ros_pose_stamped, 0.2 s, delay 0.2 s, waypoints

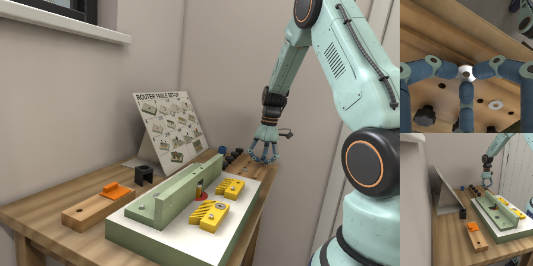R 188 -424 17, 1 0 -100, 10 99 0, 18, tips 0 -19 132, 15 7 132, -14 8 132. Base. Camera 167 481 312, 29 -93 -23, -94 -32 10
pose: {position: {x: 0.1881, y: -0.4242, z: 0.0172}, orientation: {x: 0.051, y: 0.999, z: 0.001, w: 0.004}}
gripper: {position: 0.0184}
thumb: {thumb_x: 0.0000, thumb_y: -0.0189, thumb_z: 0.1320}
index: {index_x: 0.0152, index_y: 0.0075, index_z: 0.1319}
middle: {middle_x: -0.0135, middle_y: 0.0081, middle_z: 0.1321}
base: {forward: 0.0000, left: 0.0000, turn_left: 0.000}

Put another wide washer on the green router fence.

pose: {position: {x: 0.2509, y: -0.3279, z: 0.0713}, orientation: {x: 0.136, y: 0.991, z: 0.001, w: 0.003}}
gripper: {position: 0.0042}
thumb: {thumb_x: 0.0000, thumb_y: -0.0140, thumb_z: 0.1290}
index: {index_x: 0.0089, index_y: 0.0066, index_z: 0.1290}
middle: {middle_x: -0.0078, middle_y: 0.0029, middle_z: 0.1273}
base: {forward: -0.0001, left: 0.0000, turn_left: 0.000}
